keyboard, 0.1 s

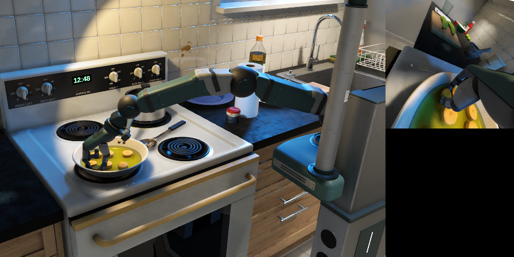R -288 686 1157, 0 100 1, -100 1 -8, 10, tips 15 30 124, 15 66 126, 7 45 64. Base. Camera 725, 2 42 91, 100 -4 0

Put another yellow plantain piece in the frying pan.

> x2 thumb 0 -4 1 index 0 4 1
